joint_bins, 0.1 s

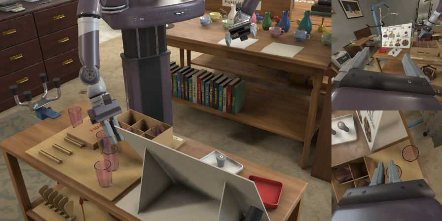R joints 25 67 28 56 71 22 69, 586 -349 132, 47 17 -87, 33 -94 -1, 16. L joints 61 57 34 114 -93 -84 134, 349 252 303, 83 -56 -7, -54 -76 -37, 94. Torso joints 887. Base. Camera 1592 -537 796, -82 30 -49, 37 93 -5

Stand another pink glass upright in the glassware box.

130 145 108 121 109 133 150 53 128 128 128 128 128 128 128 255 128 128 128 128
